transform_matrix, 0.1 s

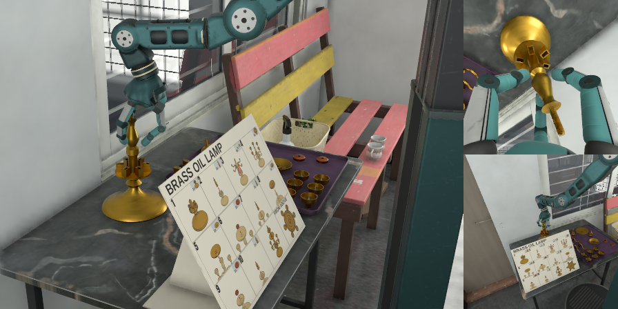R 581 15 190, 29 2 -96, 96 6 29, 41, tips 0 -29 152, 25 14 152, -25 14 152. Base. Camera 201 1290 718, 10 -91 -40, -99 -12 3
matrix: -0.061 0.956 0.288 0.581 0.998 0.057 0.022 0.015 0.005 0.289 -0.957 0.190; gripper: 0.041; thumb: 0.000 -0.029 0.152; index: 0.025 0.014 0.152; middle: -0.025 0.014 0.152
base: 0.000 0.000 0.000

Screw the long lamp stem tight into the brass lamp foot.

matrix: -0.552 0.798 0.242 0.582 0.834 0.529 0.155 0.015 -0.004 0.287 -0.958 0.191; thumb: 0.000 -0.030 0.152; index: 0.025 0.015 0.152
